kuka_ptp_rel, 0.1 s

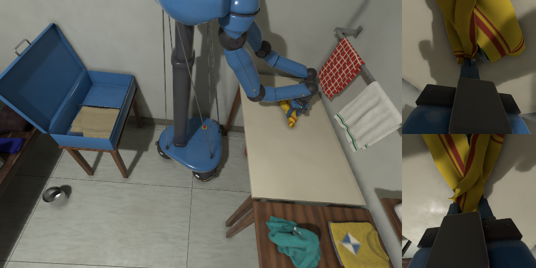R joints -11 27 71 0 -98 -78, 588 -113 308, 0 0 -100, 100 0 0, 39. L joints -18 42 43 3 -80 -117, 649 19 297, 7 -7 -99, -71 69 -10, 2. Torso joints 666. Base. Camera -56 -966 1215, 6 58 -81, 99 3 10

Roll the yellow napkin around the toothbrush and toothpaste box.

R: GRIP(32.6)
L: PTP_REL {A1 -0.12, A2 1.44, A3 -1.70, A4 -0.52, A5 -1.23, A6 1.80}
L: GRIP(0.0)
